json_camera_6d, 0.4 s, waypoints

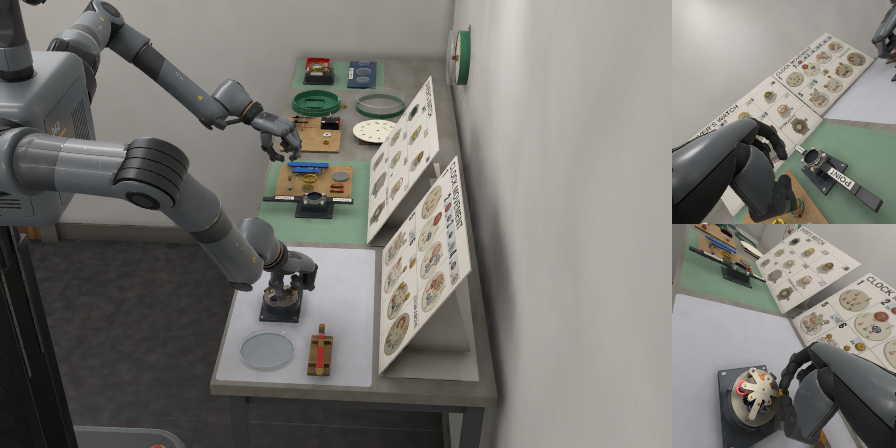R -90 147 1681, -2 83 55, 77 -34 54, 0, tips 16 34 107, 25 55 109, 6 44 66, -13 41 59. L -120 -161 2030, 34 86 39, -86 11 50, 9, tips 17 -28 107, 26 -64 109, 6 -43 74, -13 -40 66. Base. Camera 1092, 1 -84 -55
{"right": {"position": [-0.090, 0.147, 1.681], "rotation": [-0.640, -0.434, 0.634, 0.768, -0.345, 0.540], "gripper": 0.000, "thumb": [0.016, 0.034, 0.107], "index": [0.025, 0.055, 0.109], "middle": [0.006, 0.044, 0.066], "ring": [-0.013, 0.041, 0.059]}, "left": {"position": [-0.120, -0.161, 2.030], "rotation": [-0.382, 0.503, -0.775, -0.860, 0.114, 0.498], "gripper": 0.009, "thumb": [0.017, -0.028, 0.107], "index": [0.026, -0.064, 0.109], "middle": [0.006, -0.043, 0.074], "ring": [-0.013, -0.040, 0.066]}, "base": [0.000, 0.000, 0.000]}

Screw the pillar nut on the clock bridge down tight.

{"right": {"position": [-0.093, 0.149, 1.678], "rotation": [0.168, -0.540, 0.824, 0.986, 0.097, -0.137], "gripper": 0.000, "thumb": [0.019, 0.042, 0.104], "index": [0.024, 0.046, 0.104], "middle": [0.006, 0.045, 0.063], "ring": [-0.013, 0.042, 0.057]}, "left": {"position": [-0.120, -0.161, 2.031], "rotation": [-0.382, 0.502, -0.776, -0.860, 0.115, 0.498], "gripper": 0.009, "thumb": [0.017, -0.028, 0.107], "index": [0.025, -0.064, 0.109], "middle": [0.006, -0.044, 0.074], "ring": [-0.013, -0.040, 0.066]}, "base": [0.000, 0.000, 0.000]}
